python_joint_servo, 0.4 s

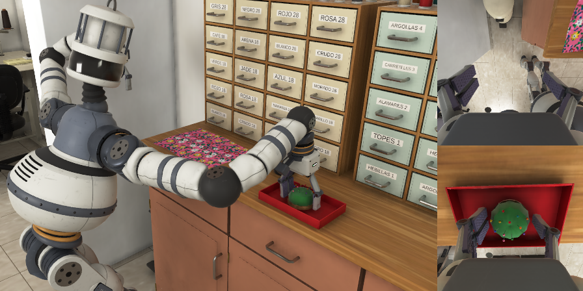R joints 155 86 68 90 -88 -102 6, 373 -520 884, 14 0 -99, -3 -100 0, 86. L joints 169 61 75 104 -54 -115 48, 320 300 1030, 0 0 -100, 0 -100 0, 120. Torso joints 372. Camera -454 -1087 1462, 62 67 -40, 73 -68 0
right.servo_j([2.703, 1.504, 1.195, 1.573, -1.534, -1.774, 0.098])
right.gripper.move(0.086)
left.servo_j([2.954, 1.060, 1.301, 1.823, -0.948, -2.010, 0.842])
left.gripper.move(0.120)
torso.move(0.372)

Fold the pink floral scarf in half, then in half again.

right.servo_j([2.743, 1.464, 1.223, 1.542, -1.516, -1.842, 0.105])
